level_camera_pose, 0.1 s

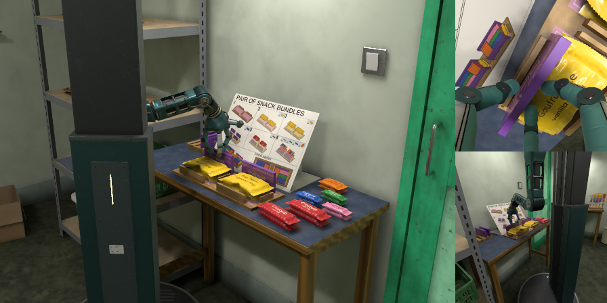R -33 641 1753, 2 100 5, -75 5 -66, 32, tips 0 -26 152, 20 12 152, -21 12 152. Base. Camera 730, 0 34 94, 100 -1 0
R492660688502600505425505434032t500500500i500500500m500500500 B500500500

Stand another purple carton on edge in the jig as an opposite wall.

R492658688502600505425505434032t500501500i501501500m499501500
